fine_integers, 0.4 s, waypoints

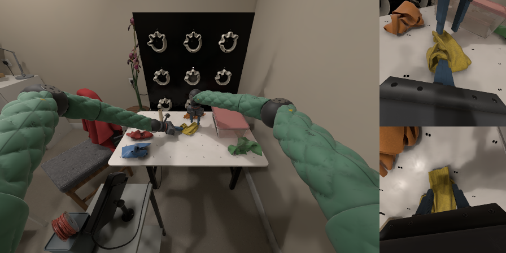R 997 -5 51, 0 0 -100, -42 -91 0, 44. L 944 94 22, 41 -81 -42, -89 -45 0, 0. Base. Head 2 36. Camera 155 5 638, 80 3 -60, 4 -100 0
99660,-525,5087,30654,-6805,4,4362,94401,9363,2183,19260,-11785,12255,0,0,0,0,353,6297

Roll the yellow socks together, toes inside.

99642,-522,1726,30651,-6798,2,4362,94411,9362,2155,19273,-11790,12256,124,-2,1,0,339,6281
